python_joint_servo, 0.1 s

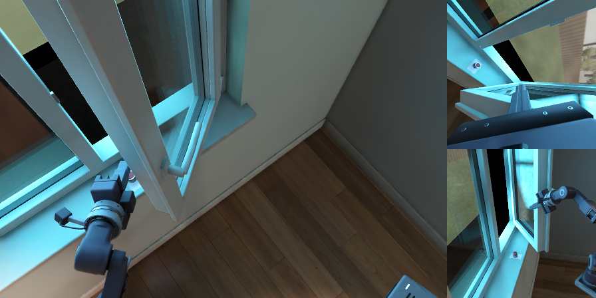R joints 55 -36 37 99 -143 -53 69, 461 139 374, 85 -4 -53, 53 6 84, 0. Camera 151 -76 1198, 39 -1 -92, -2 -100 0
arm.servo_j([0.966, -0.628, 0.645, 1.735, -2.502, -0.929, 1.199])
arm.gripper.move(0.000)

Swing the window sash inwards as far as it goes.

arm.servo_j([0.961, -0.619, 0.647, 1.738, -2.501, -0.914, 1.196])
